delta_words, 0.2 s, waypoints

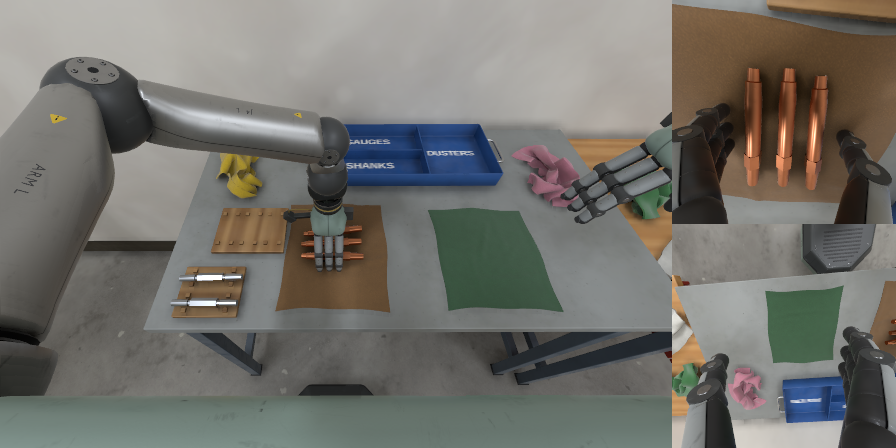R 443 337 278, 0 100 0, -100 0 0, 126, tips 0 -75 145, 23 74 147, 0 74 147, -23 74 147. L -17 607 377, 0 100 0, -1 0 100, 120, tips 0 72 144, 23 -67 146, 0 -66 147, -23 -67 147. Base. Head 0 54. Camera 625, 0 81 58, 100 0 0

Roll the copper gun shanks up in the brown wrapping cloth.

R right 0 tipaway 0 L right 0 close 6t500494500i500502500m500501500r500501500 B500500500 E499500
